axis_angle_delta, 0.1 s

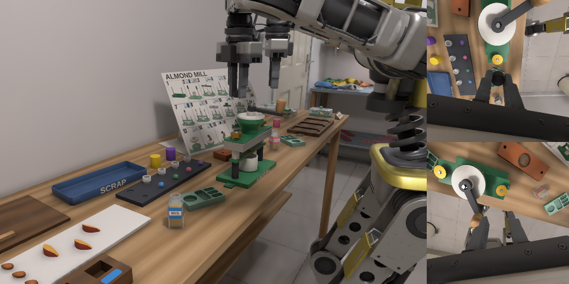R 323 -32 1077, 1 0 -100, 24 -97 0, 34. L 396 113 1069, 0 1 -100, -86 51 1, 21. Base. Camera 231 891 1193, 27 -91 -31, -96 -28 0

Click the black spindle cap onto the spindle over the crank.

right position: -1.7 -4.7 0.6; rotation: -0.70 0.71 -0.06 0.3
left position: -1.3 -4.8 0.3; rotation: -1.00 -0.02 0.08 0.3; gripper: 0.0
base: 0.0 0.0 0.0
